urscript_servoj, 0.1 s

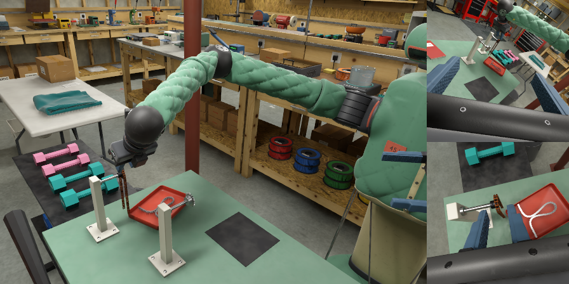R joints 116 45 -118 83 -103 103 121, 889 -491 214, 0 -60 -80, -100 0 0, 29. L joints 50 49 -30 145 59 -49 -131, 575 69 329, 55 -83 -10, -77 -55 33, 110. Torso joints 522. Camera 1206 208 665, -61 -65 -45, -74 67 3
servoj([2.0210, 0.7911, -2.0559, 1.4552, -1.7908, 1.8039, 2.1124]) # right
rq_move(189) # right
servoj([0.8645, 0.8511, -0.5193, 2.5221, 1.0322, -0.8554, -2.2918]) # left
rq_move(0) # left
set_torso([0.522])

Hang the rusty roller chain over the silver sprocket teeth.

servoj([2.0211, 0.7925, -2.0562, 1.4566, -1.7918, 1.8032, 2.1125]) # right
servoj([0.8637, 0.8525, -0.5191, 2.5214, 1.0344, -0.8533, -2.2939]) # left
